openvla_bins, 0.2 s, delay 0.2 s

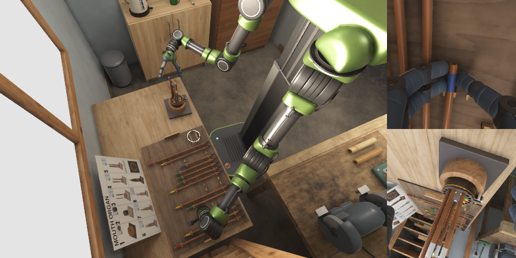R -150 -346 1260, 1 94 35, 82 -21 53, 126, tips 0 -75 146, 12 74 147, -12 74 147. L 59 475 1016, 6 57 82, -38 -75 55, 8, tips 0 13 145, 12 -12 147, -12 -12 147. Base. Camera 1911, 0 -45 -90

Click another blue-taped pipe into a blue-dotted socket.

128 128 128 128 128 128 255 128 128 128 128 128 128 128 128 128 127 125 122 128 128 128 0 128 122 125 128 130 126 128 132 126 128 128 128
